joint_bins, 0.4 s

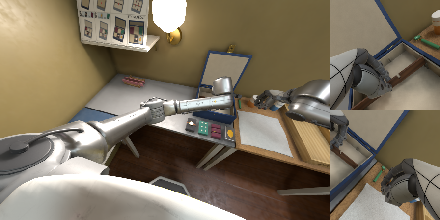R joints 51 80 -63 118 50 -53 59, 642 -368 144, 0 0 -100, 100 8 0, 0, tips 21 63 125, 25 79 135, 7 62 135, -12 52 128. L joints 59 1 -57 74 13 -80 66, 707 -159 86, 8 -4 -100, -99 11 -9, 0, tips 17 -43 134, 25 -59 135, 7 -58 135, -11 -47 60. Torso joints 692. Base. Camera 129 18 605, 60 18 -78, 28 -96 0

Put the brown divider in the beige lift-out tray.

128 128 128 128 128 128 128 0 128 128 128 128 128 128 128 128 128 128 128 128 124 127 126 123 125 134 129 0 128 128 128 128 128 128 128 128 128 128 128 128 128 128 128 128
